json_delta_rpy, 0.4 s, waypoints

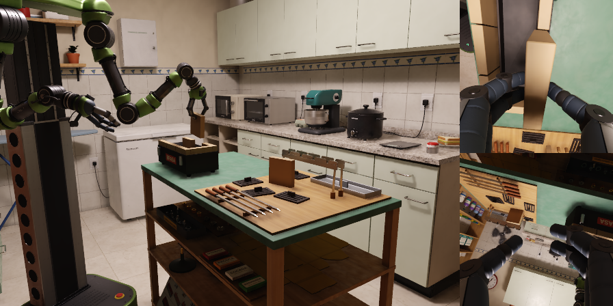R 438 -81 289, 53 59 -60, -84 41 -34, 34, tips 0 -26 146, 12 25 147, -12 25 147. L 427 497 264, -5 -1 -100, 51 86 -3, 19, tips 0 18 144, 12 -18 146, -12 -18 146. Base. Camera 1415 -1020 440, -46 86 -20, 88 47 -2

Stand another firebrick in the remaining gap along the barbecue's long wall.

{"right": {"position": {"x": 0.5, "y": -0.9, "z": -0.2}, "rotation": {"roll": 0.1, "pitch": 0.0, "yaw": 0.0}, "thumb": {"thumb_x": 0.0, "thumb_y": -0.1, "thumb_z": 0.0}, "index": {"index_x": 0.0, "index_y": 0.1, "index_z": -0.1}, "middle": {"middle_x": 0.0, "middle_y": -0.1, "middle_z": 0.3}}, "left": {"position": {"x": 2.4, "y": 1.0, "z": -39.8}, "rotation": {"roll": 0.8, "pitch": -0.6, "yaw": 0.5}, "grip": 0.03, "thumb": {"thumb_x": 0.0, "thumb_y": -22.1, "thumb_z": -10.0}, "index": {"index_x": 0.0, "index_y": 18.9, "index_z": -8.0}, "middle": {"middle_x": 0.0, "middle_y": 18.9, "middle_z": -7.9}}, "base": {"forward": 0.2, "left": -0.1, "turn_left": 0.0}}
